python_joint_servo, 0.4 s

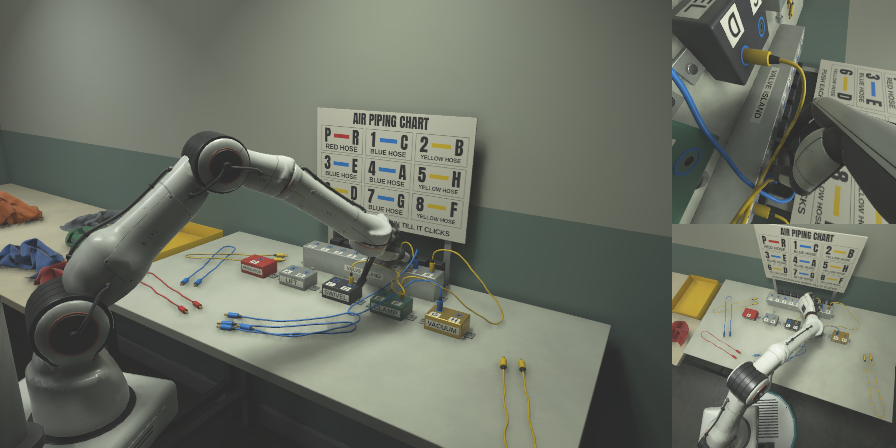R joints 42 42 83 -68 -42 1, 772 -476 93, 63 -61 -49, 71 70 4, 0, tips 24 52 155, 27 79 157, 10 64 89, -14 61 79, -31 60 72. Torso joints 471. Base. Camera -546 -593 596, 93 22 -30, 23 -97 1
arm.servo_j([0.739, 0.732, 1.447, -1.181, -0.736, 0.015])
arm.gripper.move(0.000)
arm.move_thumb(0.024, 0.052, 0.155)
arm.move_index(0.027, 0.079, 0.157)
arm.move_middle(0.010, 0.064, 0.089)
arm.move_ring(-0.014, 0.061, 0.079)
arm.move_little(-0.031, 0.060, 0.072)
torso.move(0.471)
base.move(0.000, 0.000, 0.000)

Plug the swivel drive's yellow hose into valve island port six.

arm.servo_j([0.739, 0.751, 1.449, -1.154, -0.741, -0.016])
arm.move_thumb(0.026, 0.069, 0.147)
arm.move_index(0.029, 0.062, 0.148)
arm.move_middle(0.010, 0.065, 0.089)
arm.move_ring(-0.014, 0.062, 0.079)
